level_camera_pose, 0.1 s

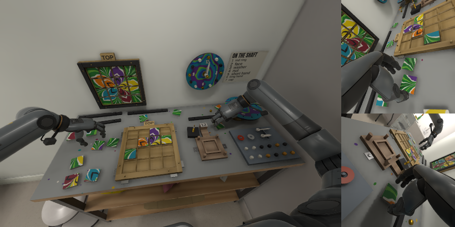R 274 507 470, -12 97 23, -94 -4 -33, 59, tips 16 9 124, 27 85 125, 6 84 125, -13 40 67. L -354 491 346, -1 100 -1, -72 -1 -69, 59, tips 17 -9 124, 27 -84 125, 6 -84 125, -13 -40 67. Base. Camera 547, 0 69 72, 100 0 0
R569627367488597523406496467059t500500500i500500500m500500500r500500500 L412623336499600499428499431059t500500500i500500500m500500500r500500500 B500500500

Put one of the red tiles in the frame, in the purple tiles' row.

R569626368495600509406498466059i500501500 L399623341499600499417499444059t500499500
